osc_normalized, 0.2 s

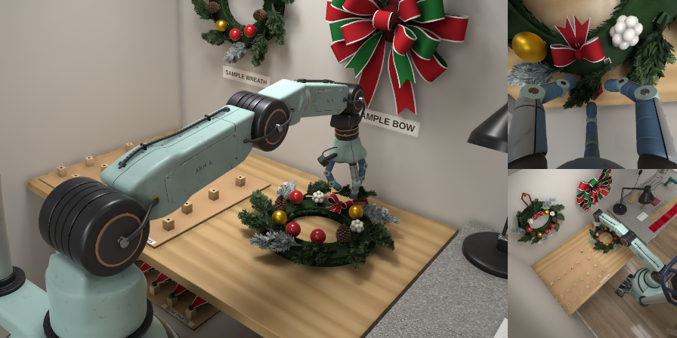R 736 -71 70, 11 -11 -99, 71 70 0, 46, tips 0 -36 146, 25 15 144, -25 13 145. Base. Camera -390 -549 690, 74 52 -43, 59 -81 3

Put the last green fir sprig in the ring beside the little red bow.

[-0.002, -0.015, 0.040, 0.060, -0.009, 0.005, 0.28, 0.000, -0.040, 0.005, 0.023, 0.025, 0.003, -0.029, 0.024, 0.005, 0.000, 0.000, 0.000]
